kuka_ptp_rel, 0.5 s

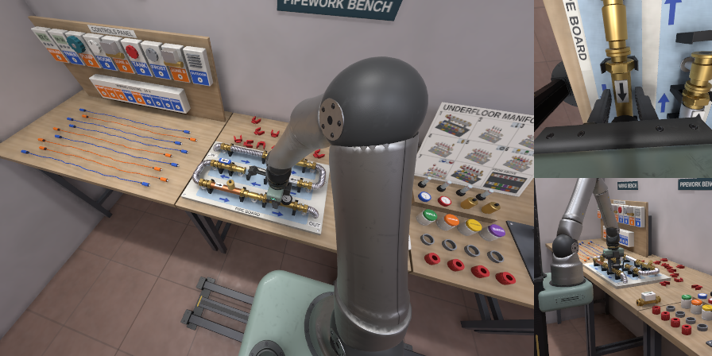R joints -34 27 2 125 -2 28 128, 372 238 55, 0 -1 -100, 100 0 0, 35. Torso joints 526. Base. Camera 3 170 708, 57 16 -81, 27 -96 0

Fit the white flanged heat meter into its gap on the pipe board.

PTP_REL {A1 1.17, A2 -9.50, A3 -1.17, A4 0.83, A5 1.54, A6 8.55, A7 0.33}
GRIP(59.3)
